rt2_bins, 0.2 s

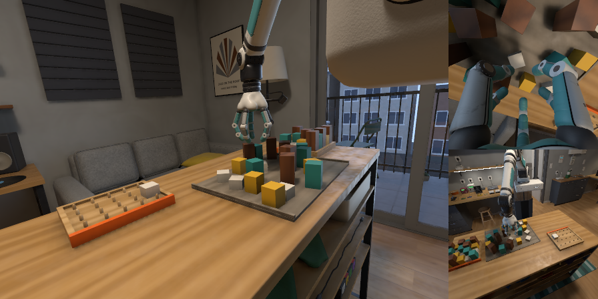R 654 -207 134, 0 1 -100, 28 96 0, 61, tips 0 -38 146, 37 -12 146, 23 31 146, -23 31 146, -37 -12 146. Base. Camera 122 285 257, 81 -55 -22, -58 -81 -8

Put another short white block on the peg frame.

0 125 113 100 129 128 127 156 128 128 128 128 128 128 128 128 128 128 128 128 128 128 128 128 128 128
